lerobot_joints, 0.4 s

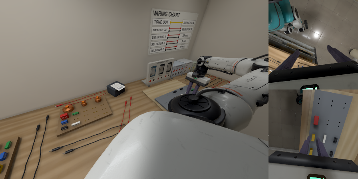R joints 75 136 -95 75 -75 78 -119, -38 -742 931, 0 0 -100, 82 -57 0, 29. L joints 144 77 -102 125 125 -115 55, 270 330 1143, 0 0 -100, 0 100 0, 128. Torso joints 369. Base. Head -64 35. Camera 108 -80 1356, 36 -74 -57, -90 -44 0
{"right_j1.pos": 75.1, "right_j2.pos": 136.1, "right_j3.pos": -95.0, "right_j4.pos": 74.5, "right_j5.pos": -74.9, "right_j6.pos": 78.4, "right_j7.pos": -119.2, "right_grip.pos": 22, "left_j1.pos": 143.9, "left_j2.pos": 77.4, "left_j3.pos": -101.6, "left_j4.pos": 125.5, "left_j5.pos": 125.4, "left_j6.pos": -115.4, "left_j7.pos": 55.1, "left_grip.pos": 100, "t1.pos": 369.5, "forward.pos": 0.0, "left.pos": 0.0, "turn_left.pos": 0.0, "pan.pos": -64.2, "tilt.pos": 34.8}

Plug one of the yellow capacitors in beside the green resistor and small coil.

{"right_j1.pos": 75.4, "right_j2.pos": 135.9, "right_j3.pos": -95.8, "right_j4.pos": 74.7, "right_j5.pos": -75.2, "right_j6.pos": 77.7, "right_j7.pos": -118.9, "right_grip.pos": 22, "left_j1.pos": 143.9, "left_j2.pos": 77.3, "left_j3.pos": -101.6, "left_j4.pos": 125.5, "left_j5.pos": 125.4, "left_j6.pos": -115.4, "left_j7.pos": 55.2, "left_grip.pos": 100, "t1.pos": 369.4, "forward.pos": 0.0, "left.pos": 0.0, "turn_left.pos": 0.0, "pan.pos": -64.1, "tilt.pos": 34.8}
